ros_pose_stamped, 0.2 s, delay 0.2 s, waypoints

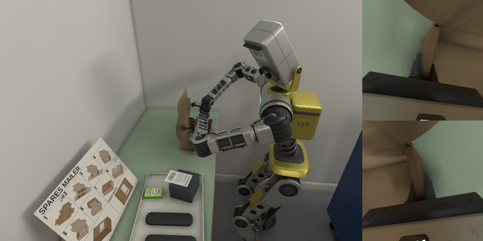R 485 -267 800, 35 3 -94, 7 -100 0, 9. L 469 -17 800, 35 2 -94, 6 -100 0, 9. Base. Camera 155 1002 1641, 28 -81 -52, -95 -30 -5
right_pose: {position: {x: 0.4849, y: -0.2672, z: 0.8005}, orientation: {x: -0.984, y: -0.032, z: -0.178, w: 0.008}}
right_gripper: {position: 0.0095}
left_pose: {position: {x: 0.4689, y: -0.0175, z: 0.8004}, orientation: {x: -0.984, y: -0.032, z: -0.177, w: 0.006}}
left_gripper: {position: 0.0094}
base: {forward: 0.0000, left: 0.0000, turn_left: 0.000}

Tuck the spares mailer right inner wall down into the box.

right_pose: {position: {x: 0.4854, y: -0.2684, z: 0.8222}, orientation: {x: -0.983, y: -0.032, z: -0.182, w: 0.008}}
right_gripper: {position: 0.0495}
left_pose: {position: {x: 0.4674, y: -0.0149, z: 0.8229}, orientation: {x: -0.983, y: -0.032, z: -0.180, w: 0.008}}
left_gripper: {position: 0.0696}
base: {forward: 0.0002, left: 0.0002, turn_left: 0.001}
